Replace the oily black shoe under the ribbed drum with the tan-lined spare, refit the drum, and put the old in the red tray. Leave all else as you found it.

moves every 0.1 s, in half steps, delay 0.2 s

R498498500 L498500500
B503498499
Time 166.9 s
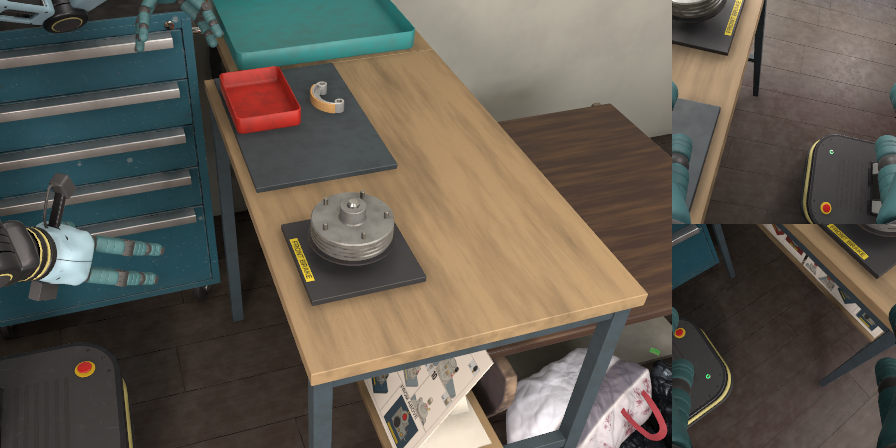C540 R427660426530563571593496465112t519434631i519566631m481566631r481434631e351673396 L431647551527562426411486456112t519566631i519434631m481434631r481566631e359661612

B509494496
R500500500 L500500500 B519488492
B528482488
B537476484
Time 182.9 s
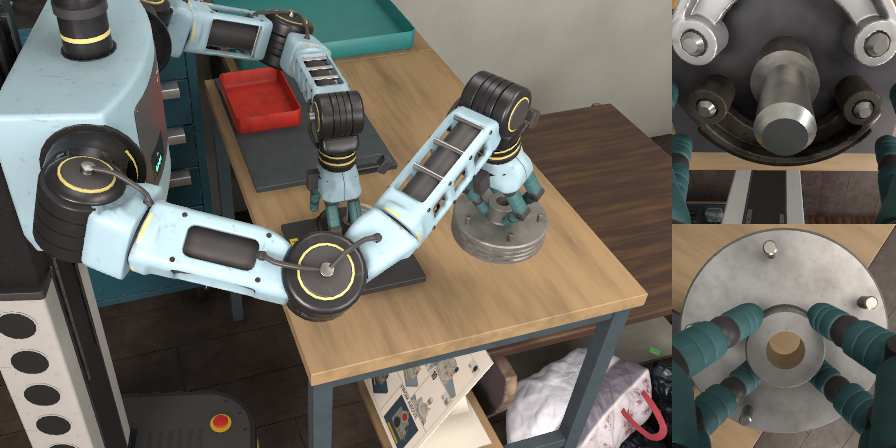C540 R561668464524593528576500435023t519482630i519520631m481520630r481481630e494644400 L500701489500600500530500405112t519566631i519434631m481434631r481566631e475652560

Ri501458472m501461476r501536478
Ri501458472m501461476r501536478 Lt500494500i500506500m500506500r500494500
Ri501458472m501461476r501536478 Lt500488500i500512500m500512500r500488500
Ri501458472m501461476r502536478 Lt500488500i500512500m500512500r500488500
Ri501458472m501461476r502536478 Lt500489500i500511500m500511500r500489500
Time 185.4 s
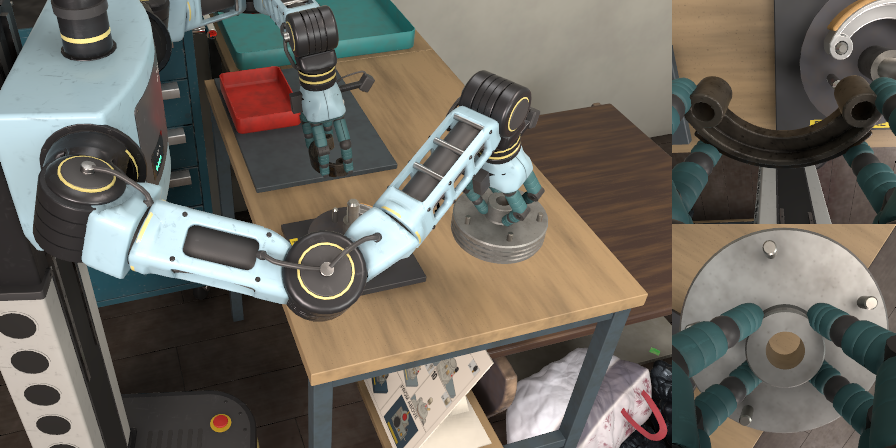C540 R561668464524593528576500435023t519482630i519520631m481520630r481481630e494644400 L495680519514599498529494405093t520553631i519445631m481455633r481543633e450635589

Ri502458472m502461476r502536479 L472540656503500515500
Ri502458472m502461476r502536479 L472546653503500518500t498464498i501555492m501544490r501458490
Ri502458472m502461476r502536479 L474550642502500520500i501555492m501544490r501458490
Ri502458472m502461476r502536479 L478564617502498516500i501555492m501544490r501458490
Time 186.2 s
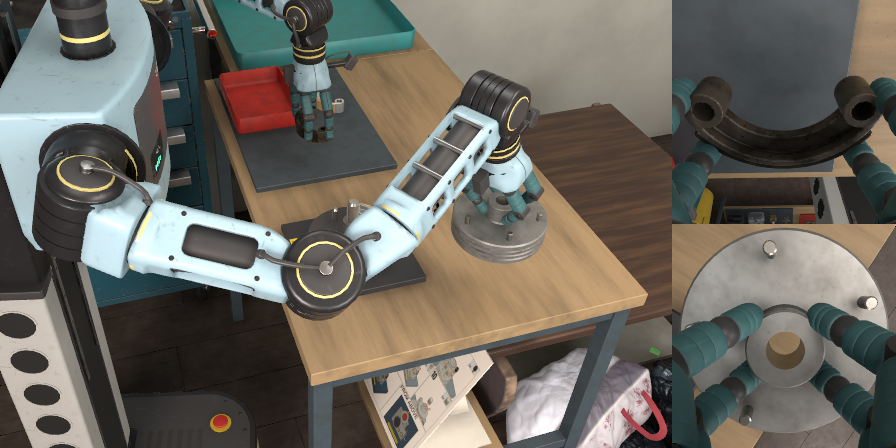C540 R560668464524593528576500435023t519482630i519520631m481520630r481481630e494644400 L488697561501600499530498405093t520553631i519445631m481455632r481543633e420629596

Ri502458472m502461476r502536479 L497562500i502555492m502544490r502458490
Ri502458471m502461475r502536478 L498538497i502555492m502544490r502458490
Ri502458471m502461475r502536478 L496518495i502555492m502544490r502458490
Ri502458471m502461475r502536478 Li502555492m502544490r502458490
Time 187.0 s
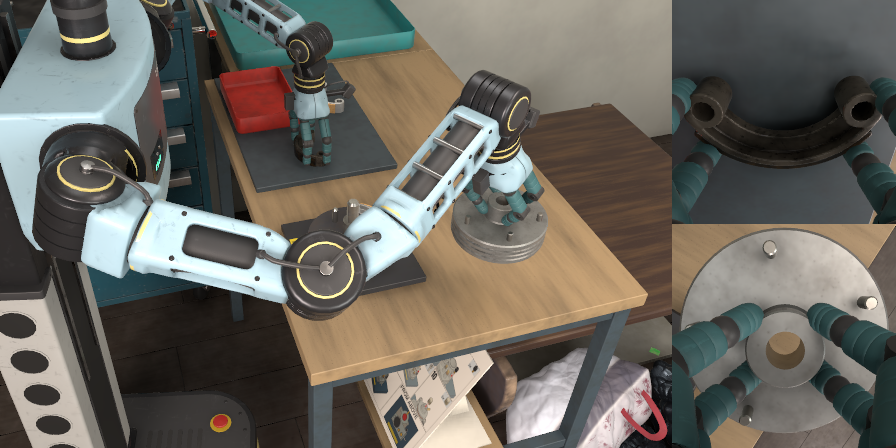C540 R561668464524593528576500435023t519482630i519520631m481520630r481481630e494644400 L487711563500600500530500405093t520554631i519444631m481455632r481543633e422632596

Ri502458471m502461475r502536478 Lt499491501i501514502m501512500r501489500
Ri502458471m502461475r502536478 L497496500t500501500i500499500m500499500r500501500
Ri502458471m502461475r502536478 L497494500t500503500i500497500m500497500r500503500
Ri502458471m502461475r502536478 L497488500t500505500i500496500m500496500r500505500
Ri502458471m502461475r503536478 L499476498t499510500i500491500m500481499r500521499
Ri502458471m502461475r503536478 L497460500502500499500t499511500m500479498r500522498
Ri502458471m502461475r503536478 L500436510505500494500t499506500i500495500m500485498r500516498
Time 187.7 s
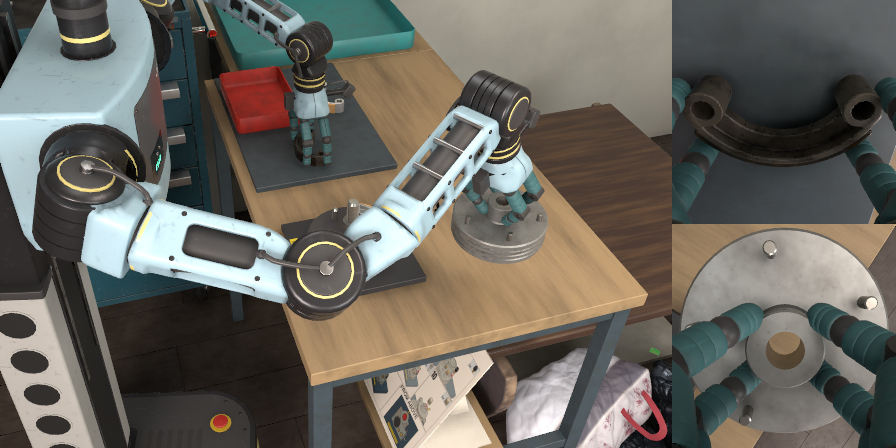C540 R561668464524593528576500435023t519482630i519520631m481520630r481481630e494644400 L487710564500600499530499405103t520559631i519440631m481451632r481547633e422631596

Ri502458471m502461475r503536478 L500416527511498487500i500499500m500495499
Ri502458471m502461475r503536478 L504414561519494474500
Ri502458471m503461475r503536478 L508424593529490462500
Ri502458471m503461475r503536478 L512442627533486454500e410464488
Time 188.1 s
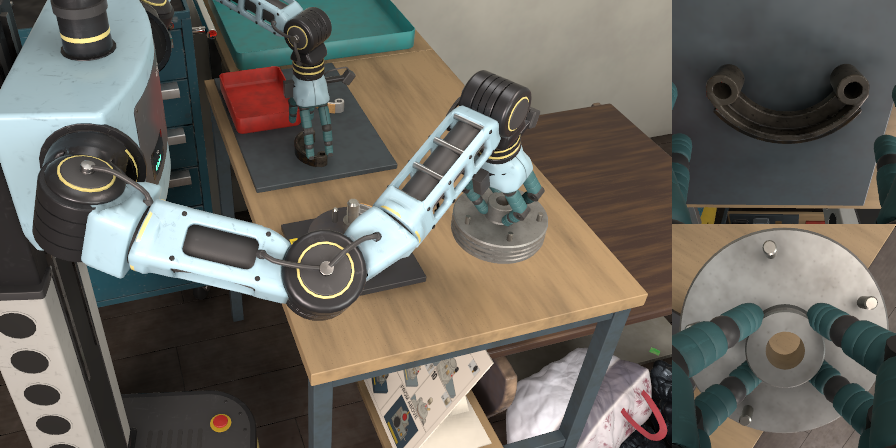C540 R561668464524593528576500435023t519482630i519520631m481520630r481481630e494644400 L488701566504600503531501405112t519566631i519434631m481434631r481566631e416627596

R496494498i502458471m503461475r503536478 L515458647532484452500
Ri502458471m503461475r503536478 L516478659520484459500
Rt498526488i502458471m503461476r503536479 L518496662508486467500
Ri502458471m503461476r503536479 L515510652500488476500
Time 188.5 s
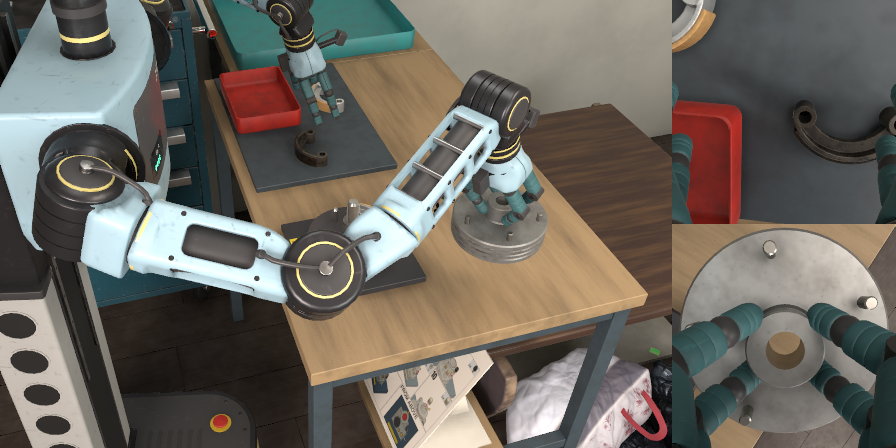C540 R560668464524593528576500435023t519482630i519520631m481520630r481481630e494644400 L491692586526595519539508408112t519566631i519434631m481434631r481566631e403622594

Ri502458471m503461475r503536478 L514518633494490482500
Ri502458471m503461476r503536479 L508526597495492489500
Ri502458471m503461476r503536479 L504528561
Ri502458471m503461476r503536479 L501524532
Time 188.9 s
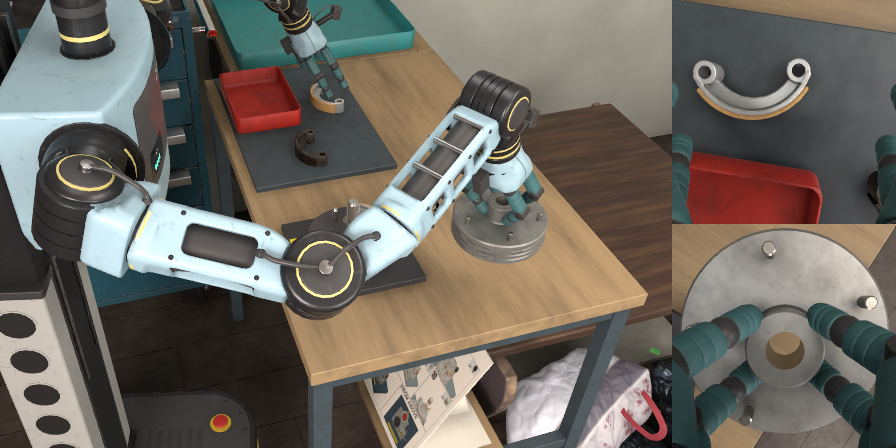C540 R561668464524593528576500435023t518481630i519520631m481520630r481481630e494644400 L494693608536591520545502411112t519566631i519434631m481434631r481566631e400621593

Ri502458471m503461476r503536479 L498514514500498497500
Ri502458471m503461476r503536479
Ri502458471m503461476r503536479 L497500500
Ri502458471m503461476r503536479
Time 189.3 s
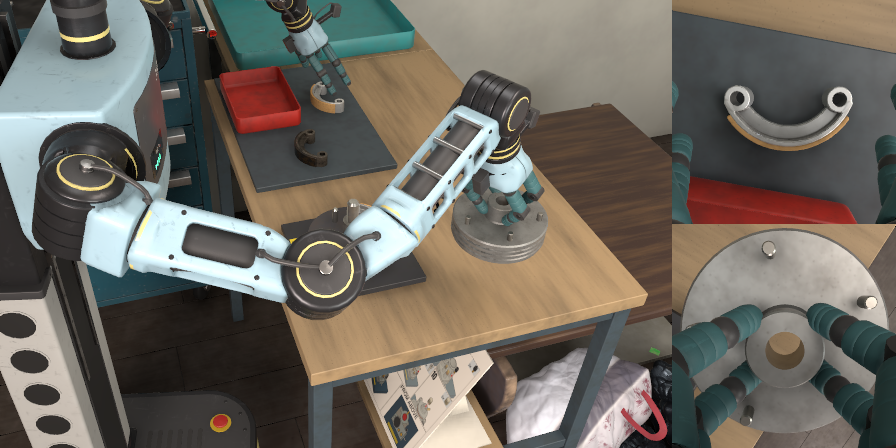C540 R561668464524593528576500435023t518481630i519520631m481520630r481481630e494644400 L494697614537591520547500411112t519566631i519434631m481434631r481566631e401621594

Ri502458471m503461476r503536479
Ri502458471m503461476r503536479
Ri502458471m503461476r503536479
Ri502458471m503461476r503536479 L498498497
Ri502458471m503461476r503536479 L498498494
Ri502458471m502461476r503536479
Ri502458471m502461476r503536479
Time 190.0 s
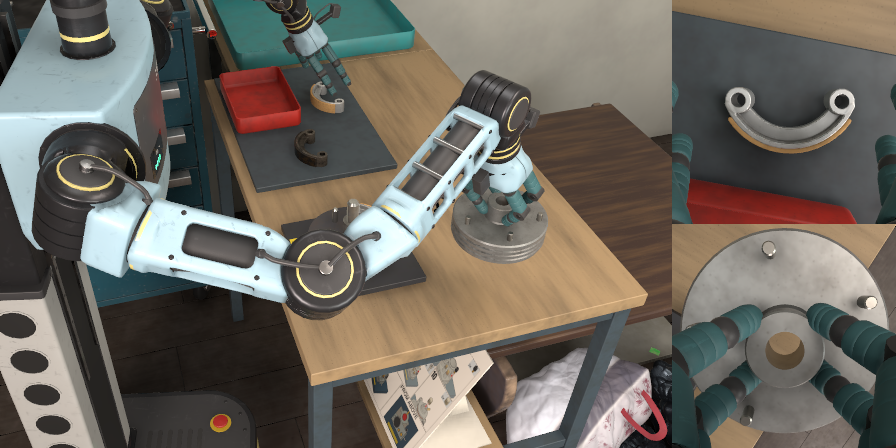C540 R561668464524593528576500435023t518481630i519520631m481520630r481481630e494644400 L494697614538590520547500412112t519566631i519434631m481434631r481566631e401621594

Ri502458471m502461476r503536479
Ri502458471m502461476r503536479 L497496500
Ri502458471m502461476r503536479
Ri502458471m502461476r503536479
Ri502458471m502461476r503536479 L499500498496500505500
Ri502458471m502461476r503536479 L499506498492500513500
Ri502458471m502461476r502536479 L502516499485500528500
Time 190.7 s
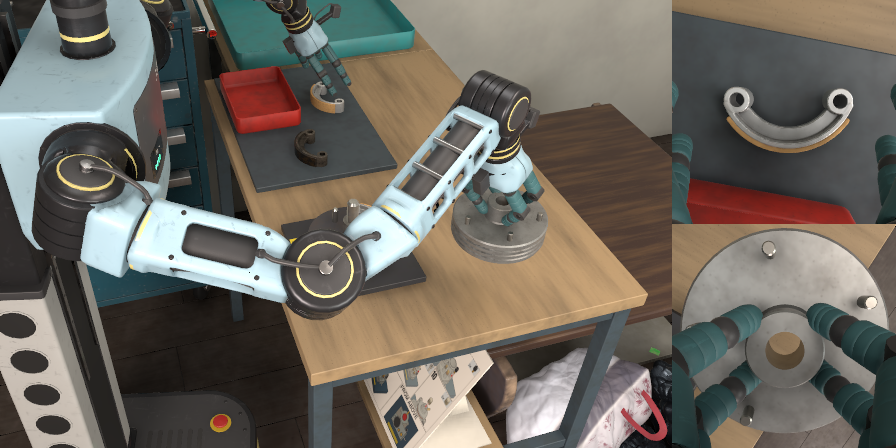C540 R561668464524593528576500435023t518481630i519520631m481520630r481481630e494644400 L494697614537591520547500412112t519566631i519434631m481434631r481566631e402621594

Ri502458471m502461476r502536479 L504526499478502545500
Ri502458471m502461476r502536479 L505538496472502554500
Ri502458471m502461476r502536479 L506548495471502555500
Ri502458471m502461476r502536479 L503552493477502544500
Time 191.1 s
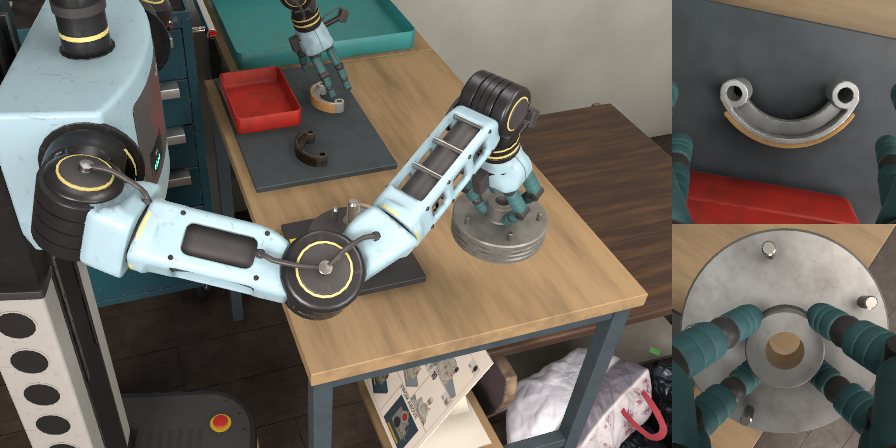C540 R560668464524593528576500435023t518481630i519520631m481520630r481481630e494644400 L495701614519598511546500411112t519566631i519434631m481434631r481566631e411625596

Ri502458471m502461476r502536479 L501548494
Ri502458471m502461476r502536479 L496538495494500512500
Ri502458471m502461476r502536479
Ri502458471m502461476r502536479
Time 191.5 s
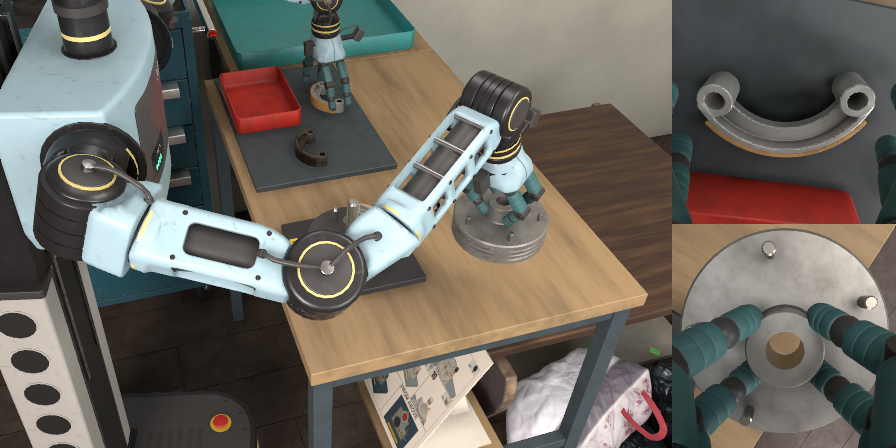C540 R561668464524593528576500435023t518481630i519520631m481520630r481481630e494644400 L495709614500600500546500411112t519566631i519434631m481434631r481566631e423631596

Ri502458471m502461476r502536479
Ri502458471m502461476r502536479
Ri502458471m502461476r502536479 L499498498
Ri502458471m502461476r502536479
Ri502458471m502461475r502536479 Lt500487501i500512500m500512500r500488500
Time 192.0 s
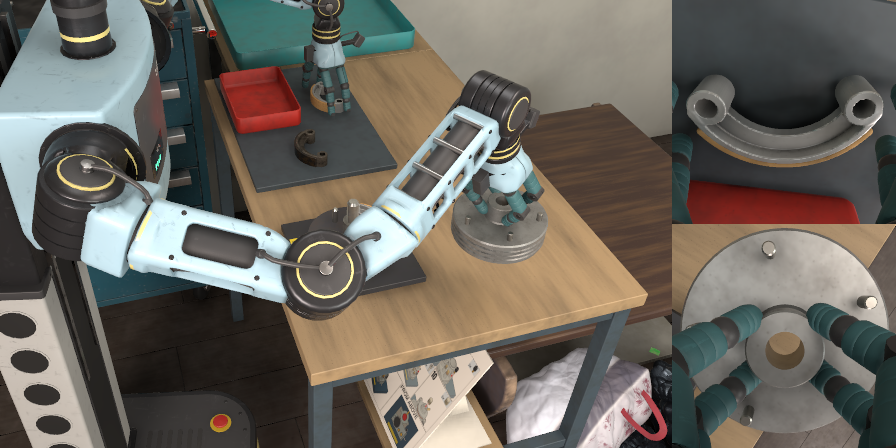C540 R561668464524593528576500435023t518481630i519520631m481520630r481481630e494644400 L495711613500600500546500411112t519566631i519434631m481434631r481566631e423632596

Ri502458471m502461475r502536479
Ri502458471m502461476r502536479 Lt500488500i500511500r500489500
Ri502458471m502461476r502536479 Lt500501499i500503499m500510499r500490499
Ri502458471m502461475r502536479 Lt500504500i500498501m500510500r500489500
Ri502458471m502461475r502536479 Lt500493501i500510502m500507501r500493501
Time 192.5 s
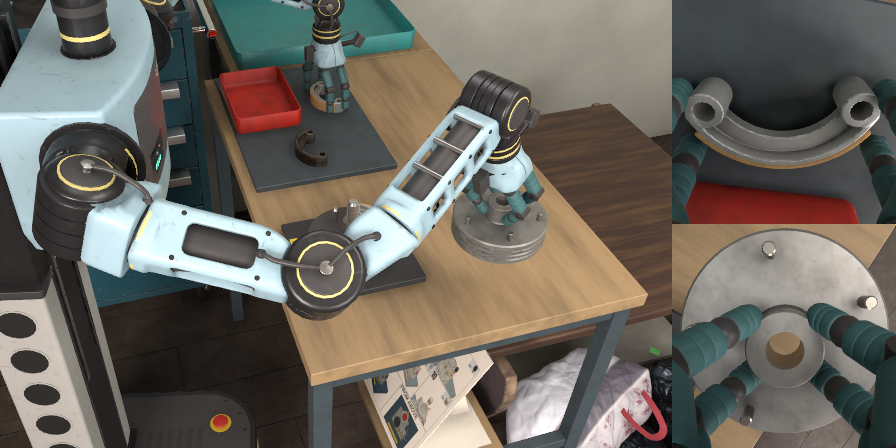C540 R561668464524593528576500435023t518481630i519520631m481520630r481481630e494644400 L495711613500600500546500411097t519556631i519442631m481445632r481555631e424632596

Ri502458471m502461475r502536479 Lt500478502i500531502m500524501r500476501
Ri502458471m502461475r502536479 Lt500465499i500550495m500542495r500458495
Ri502458471m502461475r502536479 L496488498t499463497i500556491m500548490r500453490
Rt500526488i502458471m502461475r502536479 L497470500
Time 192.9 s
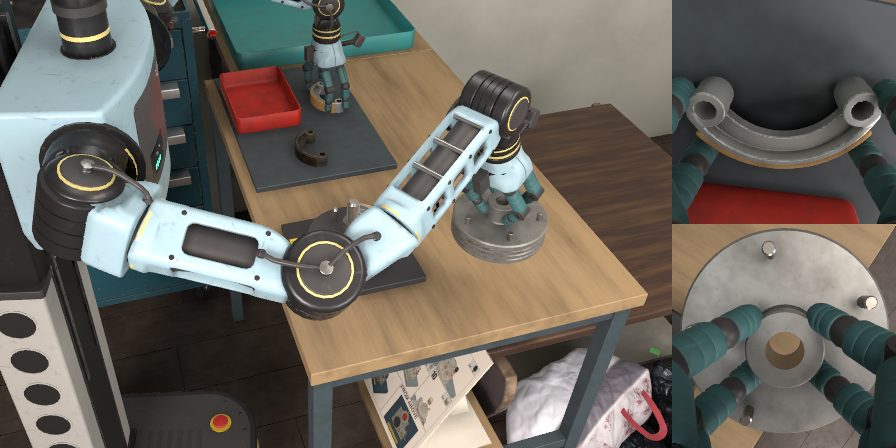C540 R561668464524593528576500435023t518481630i519520631m481520630r481481630e494644400 L495711613500600500546500411094t519554631i519444632m481454632r481545632e424632596

Ri502458471m502461475r502536479 L498442497r500457490
Ri502458471m502461476r502536479 L497412490503500498500
Ri502458471m502461476r502536479 L498400470507502490500
Ri502458471m502461476r502536479 L497404441515502479500
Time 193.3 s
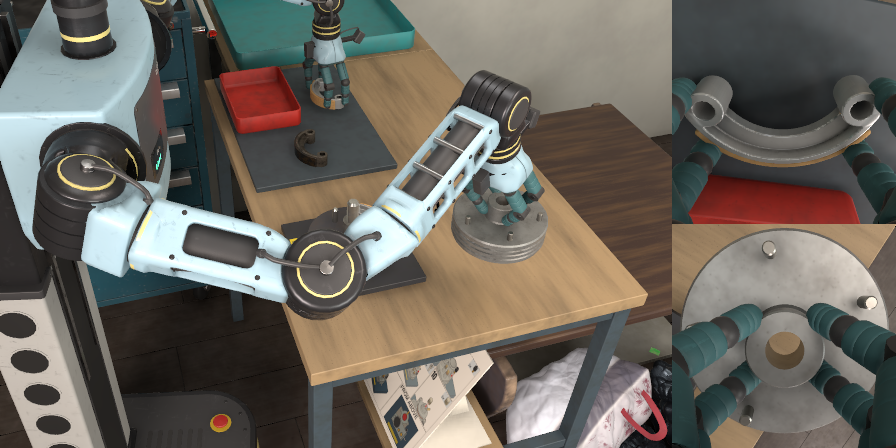C540 R561668464524593528576500435023t519481630i519520631m481520630r481480630e494644400 L495706614500600500546500411092t520553631i519445632m481455633r481543633e422630596

Ri502458471m502461476r502536479 L497418406523504466500e426470497
Ri502458471m502461476r502536479 L495434373532504455500e420472491
Ri502458471m502461476r502536479 L496446347533506449500e433480489
Ri502458471m502461476r502536479 L497456332528508453500e460488492
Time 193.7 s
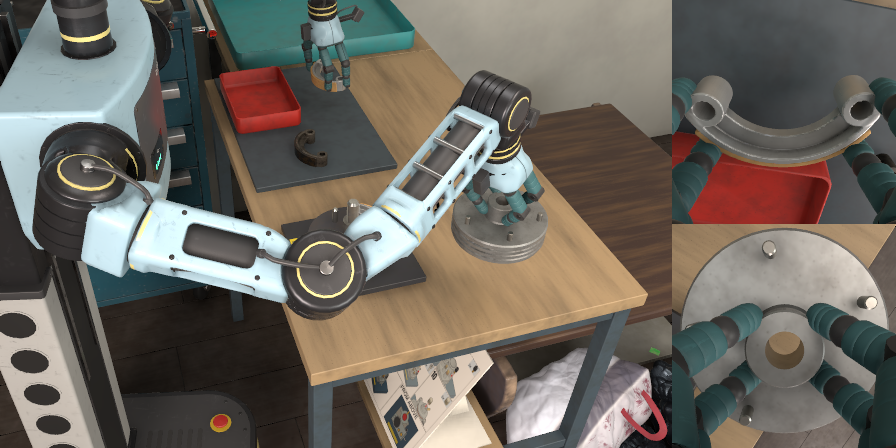C540 R561668464524593528576500435023t519481630i519520631m481520630r481480630e494644400 L496692605512599509545503411092t520553631i519445632m481455633r481543633e411625596

Ri502458471m502461476r502536479 L500464325516510461500e496502498
Ri502458471m502461476r502536479 L504470324506510474500
Ri502458471m502461476r502536479 L508476327495510486500
Ri502458471m502461476r502536479 L512482329486510498500
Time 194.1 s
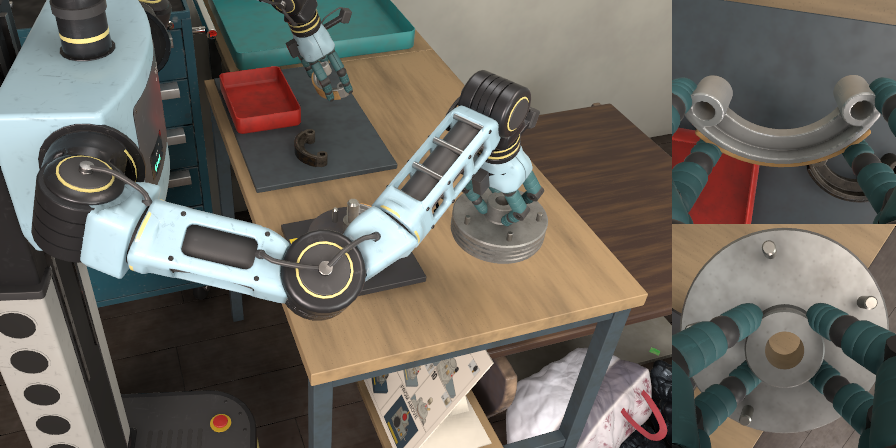C540 R560668464524593528576500435023t519481630i519520631m481520630r481480630e494644400 L496685580535591523543506410092t520553631i519445632m481455633r481543633e407624595

Ri502458471m502461476r502536479 L512486329480510507500
Ri502458471m502461476r502536479 L508486327477510512500
Ri502458471m502461476r502536479 L500486325476512518500
Ri502458471m502461476r502536479 L494486324477512519500
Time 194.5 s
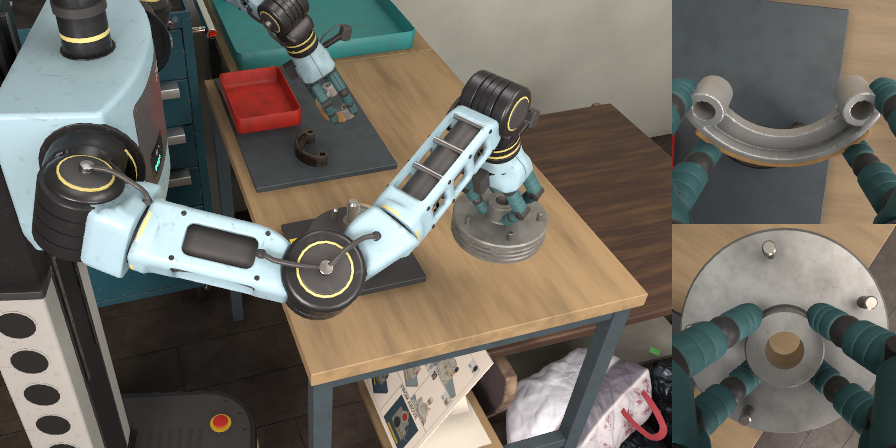C540 R561668464524593528576500435023t519481630i519520631m481520630r481480630e494644400 L499682554538591516539500408092t520553631i519445632m481455633r481543633e424629596

Ri502458471m502461476r502536479 L493486325479510522500e662534445
Ri502458471m502461476r502536479 L496486326484508526500
Ri502458471m502461476r502536479 L501484327491508531500
Ri502458471m502461476r502536479 L504482327496508535500
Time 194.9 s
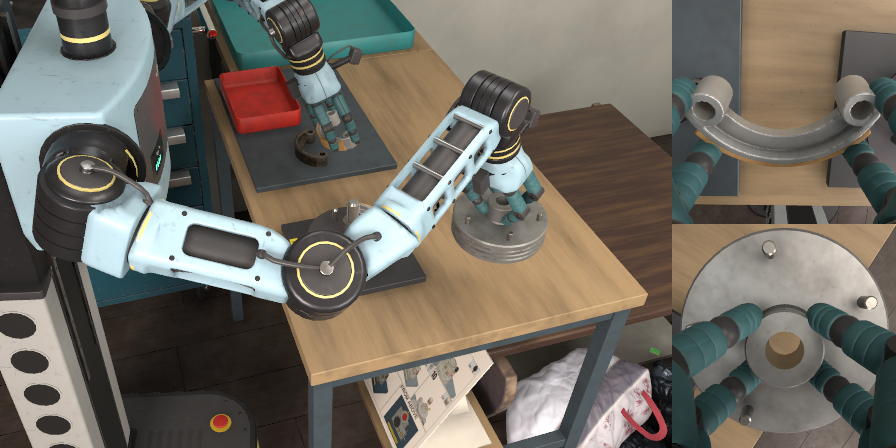C540 R561668464524593528576500435023t519481630i519520631m481520630r481480630e494644400 L499681527529596503534492406092t520553631i519445632m481455633r481543633e448635590

Ri502458471m502461476r502536479 L504490337498508536500
Ri502458471m502461476r502536479 L501500354501508532500
Ri502458471m502461476r502536479 L499522385501506526500
Ri502458471m502461476r502536479 L498548422500504517500
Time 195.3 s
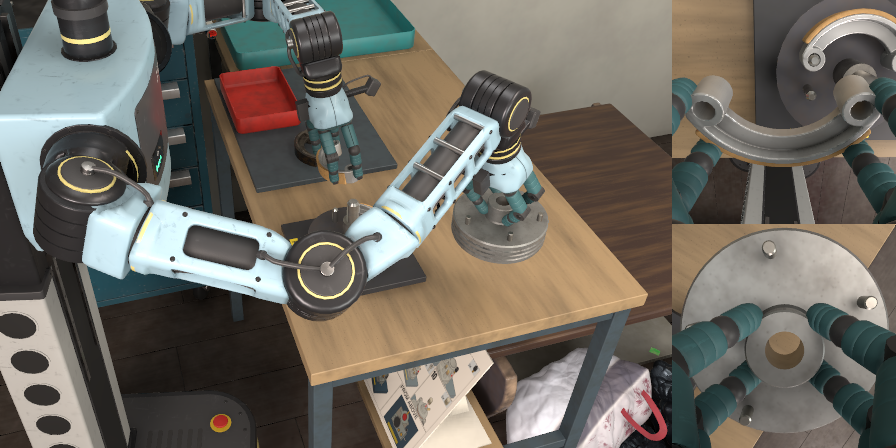C540 R561668464524593528576500435023t519481630i519520631m481520630r481480630e494644400 L500679501510599500532496405092t520553631i519445632m481455633r481543633e472638570

Ri502458471m502461476r502536479 L497564455t498464498i501555491m501545490r501457490
Ri502458471m502461476r503536479 L498566480
Ri502458471m502461476r503536479 L498554494
Ri502458471m502461476r503536479 Li501555491m501545490r501457490
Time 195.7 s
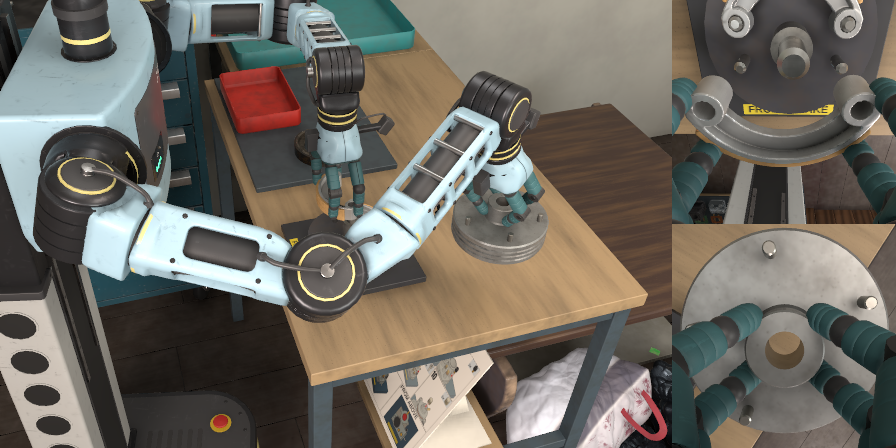C540 R561668464524593528576500435023t519481630i519520631m481520630r481480630e494644400 L500686489500600501530501405092t520553631i519445632m481455633r481543633e478642561

Ri502458471m502461476r503536479 Li501555491m501545490r501457490
Ri502458471m502461476r503536479 Li501555491m501545490r501457490
Ri502458471m502461476r503536479 Li501555491m501545490r501457490
Ri502458471m502461476r503536479 Li501555491m501545490r501457490
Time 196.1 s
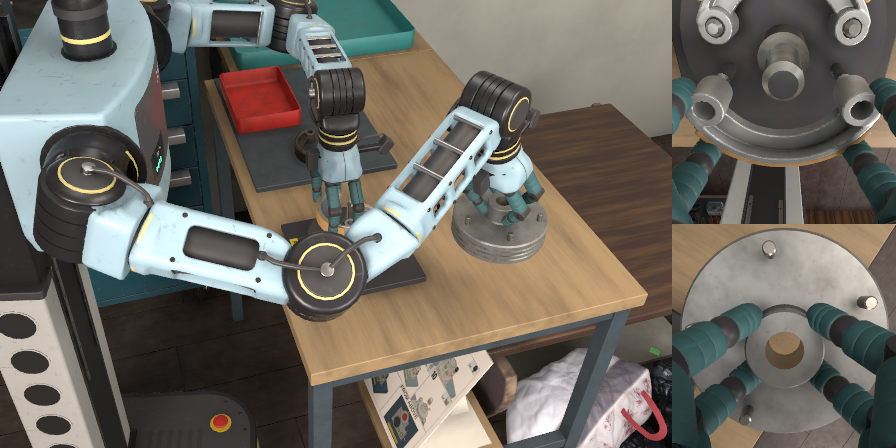C540 R561668464524593528576500435023t519481630i519520631m481520630r481480630e494644400 L500691488500600500530500405092t520553631i519445632m481455633r481543633e477644561

Ri502458471m502461476r503536479 Li501555491m501545490r501457490
Ri502458471m502461476r503536479 Li501555491m501545490r501458490
Ri502458471m503461476r503536479 Lt498463498i502555491m502545490r502458490
Ri502458471m503461476r503536479 L497500502i502555491m502545490r502458490
Ri502458471m503461476r503536479 Li502555491m502545490r502458490
Ri502458471m503461476r503536479 Li502556491m502545490r502458490
Ri502458471m503461476r503536479 Li502556491m502545490r502458490
Ri502458471m503461476r503536479 Li502556491m502545490r502458490
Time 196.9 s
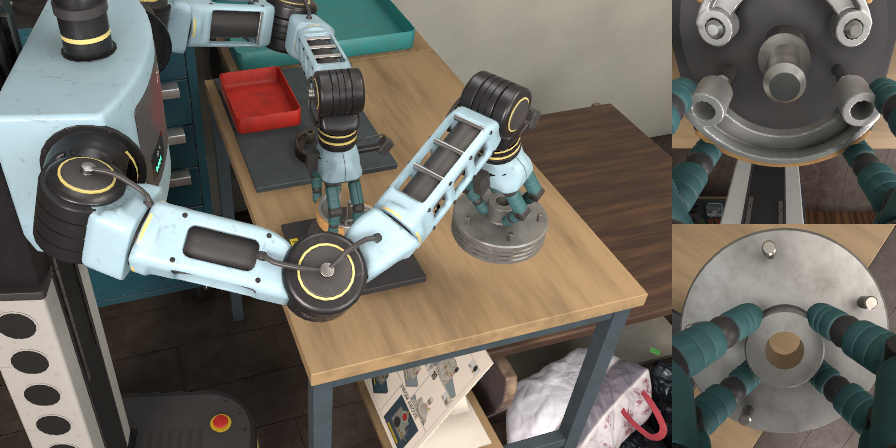C540 R561668464524593528576500435023t519481630i519520631m481520630r481480630e494644400 L500692489500600500530500405092t520553631i519445632m481455633r481543633e477644561

Ri502458471m503461476r503536479 Li502556491m502545490r502458490
Rt499526487i502458470m503461475r503536479 Li502556491m502545490r502458490
Ri502458470m503461475r503536479 Li502556491m502545490r502458490
Ri502458471m503461476r503536479 L497508500498500504500i502556491m502545490r502458490
Ri502458471m503461476r503536479 L499518498497502507500i502556491m502545490r502458490
Ri502458471m503461476r503537479 L499530498i502556491m502545490r502458490
Ri502458471m503461476r503537479 L499536498i502556491m502545490r502458490
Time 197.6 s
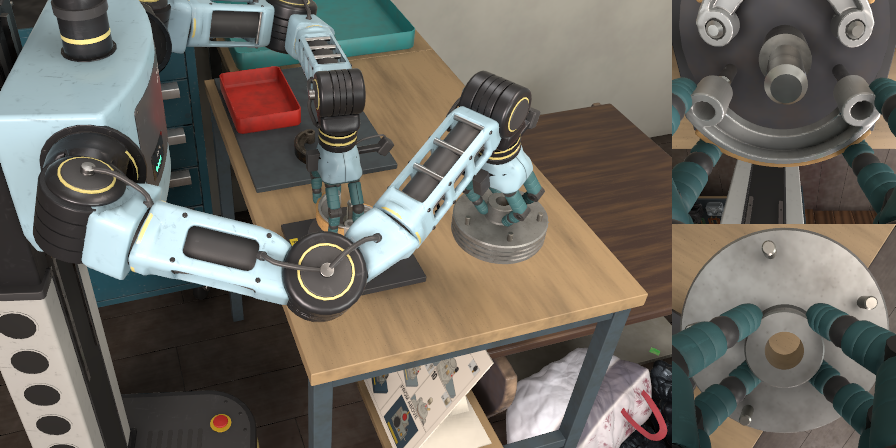C540 R561668464524593528576500435023t519481630i519520630m481520630r481480630e494644400 L500693489499600499530500404092t520553631i519445632m481455633r481543633e477645561

Ri502458471m503461476r503537479 L497540500i502556491m502545490r502458490
Ri502458471m503461476r503537479 L497538500i502556491m502545490r502458490
Ri502458471m503461476r503537479 L496528501i502556491m502545490r502458490
Ri502458471m503461476r503537479 Li502556491m502545490r502458490
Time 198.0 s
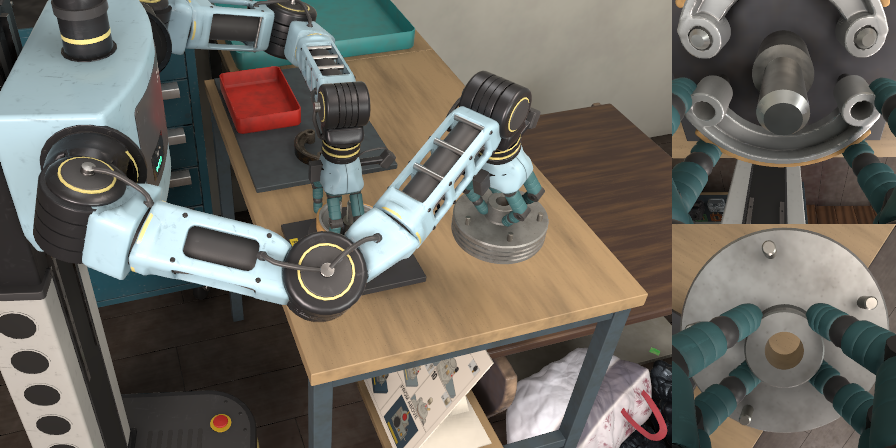C540 R561668464524593528576500435023t519481630i519520630m481520630r481480630e494644400 L500699488497600499529500404092t520553631i519445632m481455633r481543633e476647561

Ri502458471m503461476r503537479 Li502556491m502545490r502458490
Ri502458471m503461476r503537479 L497500500i502556491m502545490r502458490
Ri502458471m503461476r503537479 Li502556491m502545490r502458490
Ri502458471m503461476r503537479 Li502556491m502545490r502458490
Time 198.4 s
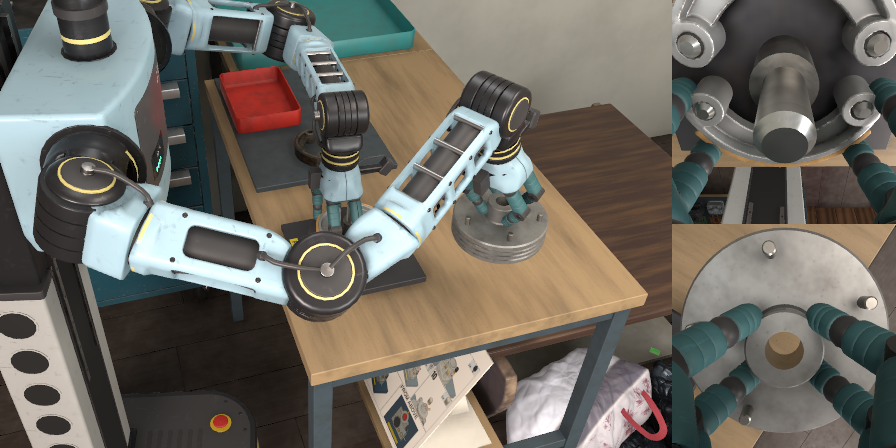C540 R561668464524593528576500435023t519481630i519520630m481520630r481480630e494644400 L500701488497600499529499404092t520553631i519445632m481455633r481543633e476648561

Ri502458471m503461476r503537479 Lt499472500i502543497m502535495r502467495
Ri503458471m503461476r503537479 Lt499490501i501515502m501512500r501489500
Ri503458471m503461476r503537479 L497496500t500501500i500499500m500499500r500501500
Ri503458471m503461476r503537479 L497492500t500503500i500497500m500497500r500503500
Ri503458471m503461476r503537479 L497488500t500505500i500496500m500496500r500505500
Ri503458471m503461476r503537479 L497476500t499510500i500492500m500482499r500520499
Ri503458471m503461476r503537479 L497462500t499512500i500492500m500479498r500523498
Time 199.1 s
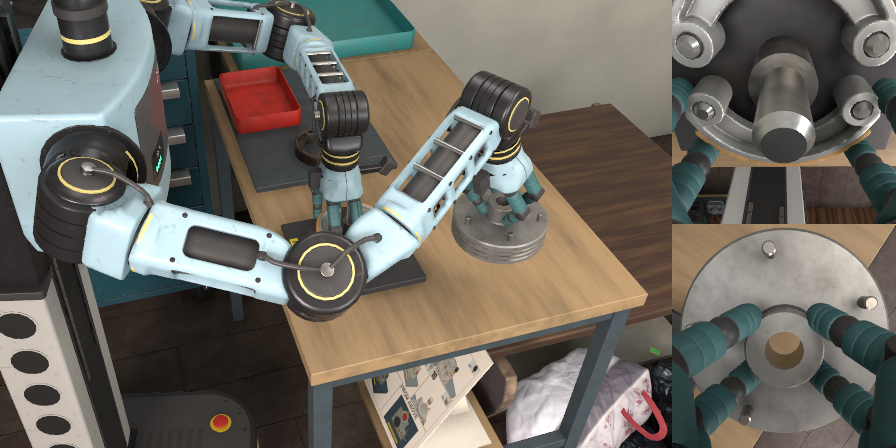C540 R561668464524593528576500435023t519481630i519520630m481520630r481480630e494644400 L500701488497600499529499404099t520557631i519441631m481452633r481546633e476648561

Ri503458471m503461476r503537479 L497434500t499507500i500495500m500485498r500516498
R493494500i503458471m503461476r503537479 L497410502t499501501m500495499
R480494507500496500500i503458471m503461476r503537478 L494402516500500497500
R462494515498492501500i503458471m503461476r503537478 L491412536501500494500t500499500
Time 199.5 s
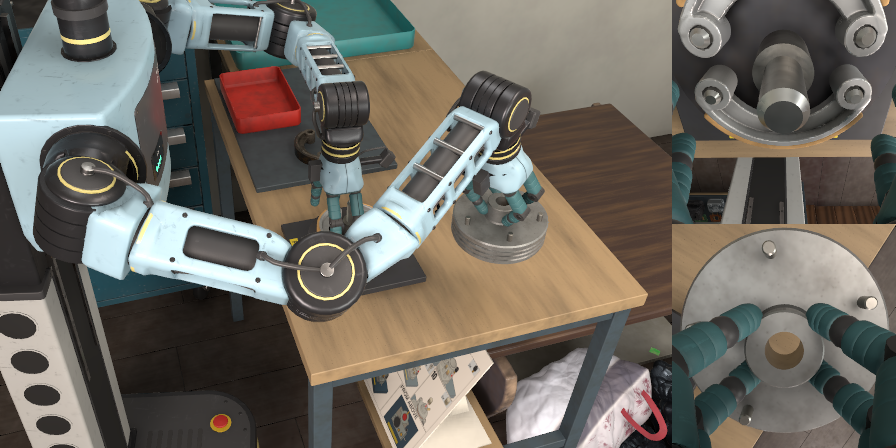C540 R561668464524593528576500435023t519481630i519520630m481520630r481480630e494644400 L500694488497600498529499404112t519568631i519434631m481434631r481566631e477644561

R435494529498484501500i503458471m503461476r503537479 L484440570502498489500
R410494543497478502500i503458471m503461476r503537479 L479470604503498483500
R391496554497474502500i503458471m503461476r503537478 L474494632502498479500
R378496560495472504500t499526488i503458471m503461476r503537478 L471510651502498476500
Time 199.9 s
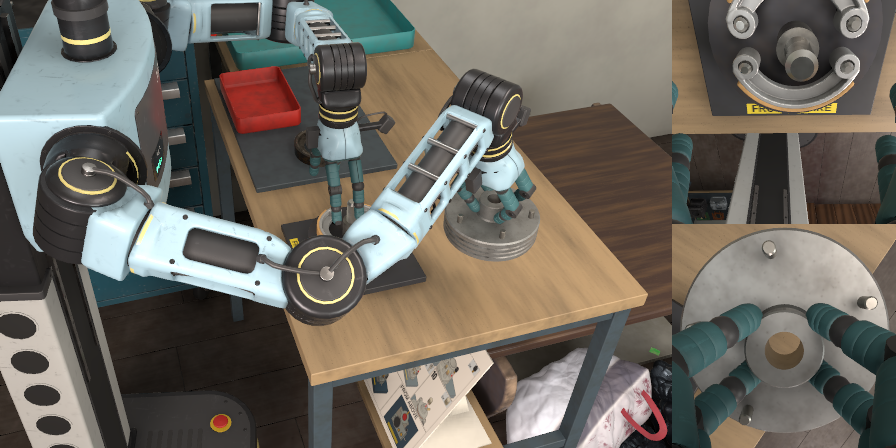C540 R555668466522593529579500438023t519481630i519520630m481520630r481480630e493646399 L499682495501600499529498404112t519566631i519434631m481434631r481567631e473639569

R372496562495474504500i503458471m503461476r503537478 L468518661502498476500
R368496563498478504500i503458471m503461476r503537478e495524521 L469524665505498479500
R368494563i503458471m503461476r503537478e496522525 L469528665507500483500
R370496562500490503500i503458471m503461476r503537478e501506522 L470532664511500487500
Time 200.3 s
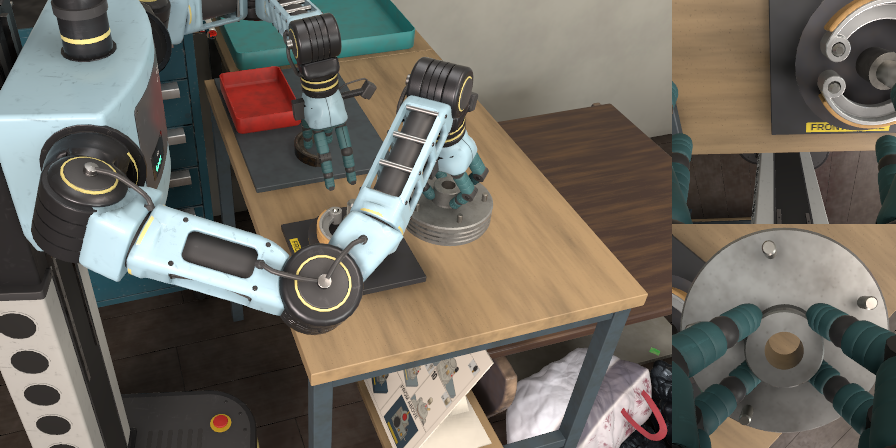C540 R537668476517594529586499450023t519481630i519520630m481520630r481480630e493649400 L496683518514599499530495405112t519566631i519434631m481434631r481567631e451637588

R379504555i503458471m503461476r503537478e502500520 L469534663511498492500
R392516548i503458471m503461476r503537478e501504519 L470536657511498495500
R414534537i503458471m503461476r503537478 L472534643509498496500
R434550528i503458471m503461476r503537478 L474534622509498499500
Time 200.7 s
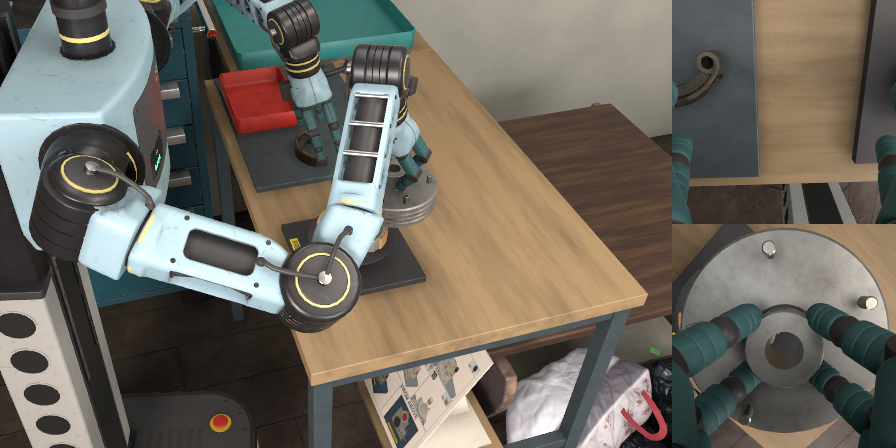C540 R518668485515594529589500454023t519481630i519520630m481520630r481480630e493651403 L492688543521598503530496405112t519566631i519434631m481434631r481567631e423630596

R456554517i503458471m503461476r503537478 L483534586
R474550509i503458471m503461476r503537478 L489536553
R488532501i503458471m503461476r503537478 L494528526
Ri503458471m503461476r503537478
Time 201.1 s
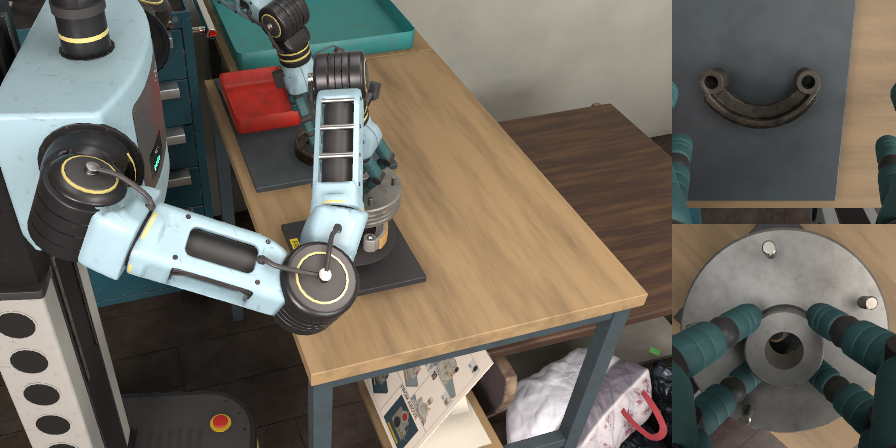C540 R508676490515594529589500455023t519481630i519520630m481520630r481480630e491655404 L488694562522597506531499405112t519566631i519434631m481434631r481567631e411625596

Ri503458471m503461476r503537478 L497506502502500499500
R496496498i503458471m503461476r503537478
Ri503458471m503461476r503537478 L496498498
Ri503458471m503461476r503537478
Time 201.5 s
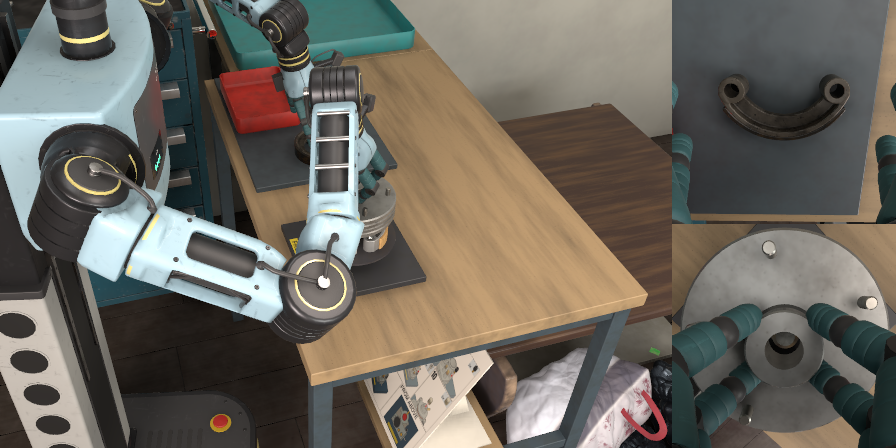C540 R507680490514594529589500455023t519481630i519520630m481520630r481480630e491656403 L488697564522597507531500405112t519566631i519434631m481434631r481567631e411625596

Ri503458471m503461476r503537478
Ri503458471m503461476r503537478
R498494497i503458471m503461476r503537478 L499498496
R499494496i503458471m503461476r503537478
Ri503458471m503461476r503537478 L499496496
Ri503458471m503461476r503537478
